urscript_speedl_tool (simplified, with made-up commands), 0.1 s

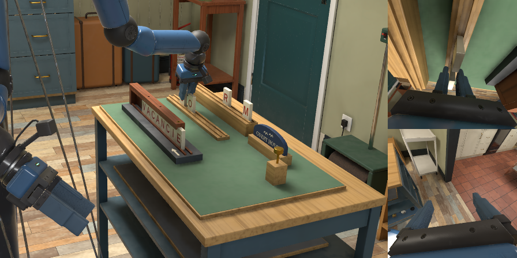R -164 497 818, 80 58 -11, 7 -28 -96, 94. L 0 651 1908, -15 93 32, -91 0 -42, 21. Base. Camera 720, 2 38 93, 100 -4 0

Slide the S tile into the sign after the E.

right: speedl(in_tool([0.000, 0.000, 0.000, 0.00, 0.00, 0.00]), a=5)
right: rq_move(0)
left: speedl(in_tool([0.000, 0.000, 0.000, 0.00, 0.00, 0.00]), a=5)
left: rq_move(255)
set_base([0.000, 0.000, 0.00])
